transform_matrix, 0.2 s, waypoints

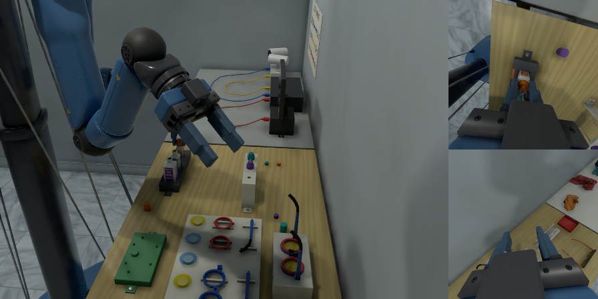R 354 -572 444, 49 -65 -58, -80 -60 0, 54. L 332 137 86, 0 0 -100, 97 -26 0, 23. Base. Camera 250 -1130 766, 17 85 -49, 98 -19 0
right matrix: 0.352 -0.798 0.490 0.354 -0.462 -0.603 -0.650 -0.572 0.814 0.003 -0.580 0.444; gripper: 0.054
left matrix: 0.261 0.965 -0.002 0.332 0.965 -0.261 0.001 0.137 0.000 -0.002 -1.000 0.086; gripper: 0.023
base: 0.000 0.000 0.000

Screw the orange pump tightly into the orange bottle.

right matrix: 0.358 -0.792 0.494 0.354 -0.462 -0.610 -0.643 -0.572 0.811 0.002 -0.585 0.444
left matrix: 0.647 0.762 -0.001 0.332 0.762 -0.647 0.001 0.137 0.000 -0.002 -1.000 0.086; gripper: 0.020
